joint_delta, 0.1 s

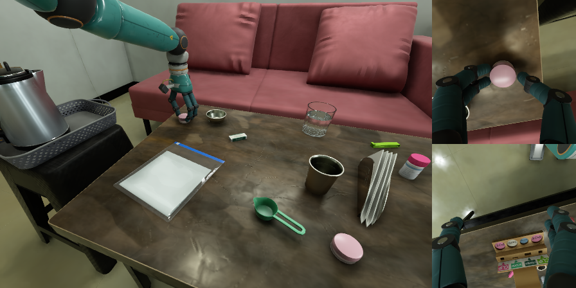R joints -12 147 -10 143 43 -19 14, 270 -346 138, -1 0 -100, -1 100 0, 126, tips 0 -75 146, 12 74 147, -12 74 147. L joints 76 59 -44 41 -105 72 82, 598 495 26, 1 0 -100, 6 100 0, 41, tips 0 30 145, 12 -28 147, -12 -28 147. Torso joints 279. Base. Head 34 36. Camera 157 50 335, 67 46 -58, 57 -82 0

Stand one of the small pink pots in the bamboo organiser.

Rt500500500i500500500m500500500 L500500500500500500500492t500497500i500503500m500503500 B500500500
